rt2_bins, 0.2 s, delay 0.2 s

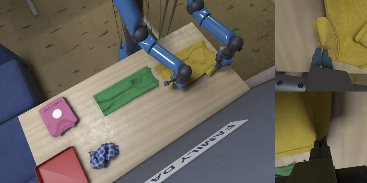R 556 -69 32, 0 0 -100, 100 1 0, 4. L 599 234 75, 14 0 -99, -95 30 -13, 4. Base. Camera 714 -448 993, -25 15 -96, 51 86 0

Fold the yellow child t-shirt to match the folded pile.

0 123 128 131 128 128 128 240 110 128 136 125 126 146 241 128 128 128
